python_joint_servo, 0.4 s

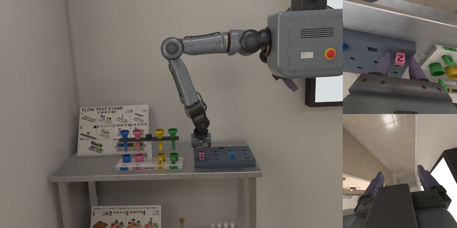R joints 127 -20 -108 117 -72 46 134, 214 -22 367, -11 -57 -81, 98 -18 0, 94. L joints -10 94 -86 118 30 -20 74, 122 464 63, 37 -3 -93, 9 100 0, 50. Torso joints 618. Camera -1440 618 606, 98 -1 -20, -2 -100 -5
right.servo_j([2.221, -0.354, -1.886, 2.035, -1.263, 0.811, 2.347])
right.gripper.move(0.094)
left.servo_j([-0.177, 1.637, -1.497, 2.059, 0.518, -0.343, 1.290])
left.gripper.move(0.050)
torso.move(0.618)

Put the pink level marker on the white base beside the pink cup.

left.servo_j([-0.176, 1.637, -1.496, 2.059, 0.516, -0.343, 1.292])
left.gripper.move(0.018)
